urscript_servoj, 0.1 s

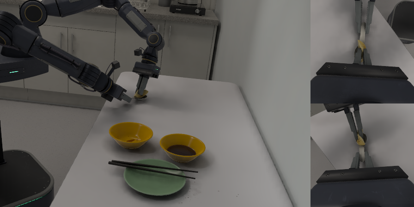R joints -30 100 21 37 24 31 93, 495 391 776, -3 82 -58, 100 5 1, 15. L joints 64 55 40 71 -24 60 -116, 483 465 787, 17 -44 -88, -99 -10 -14, 6. Torso joints 495. Camera 1522 -414 1308, -67 63 -38, 65 75 9
servoj([-0.5310, 1.7377, 0.3580, 0.6486, 0.4138, 0.5455, 1.6152]) # right
rq_move(220) # right
servoj([1.1221, 0.9629, 0.7016, 1.2332, -0.4204, 1.0511, -2.0169]) # left
rq_move(242) # left
set_torso([0.495])

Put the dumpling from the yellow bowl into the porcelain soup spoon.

rq_move(226) # right
servoj([1.1201, 0.9658, 0.7011, 1.2295, -0.4205, 1.0532, -2.0167]) # left
rq_move(207) # left
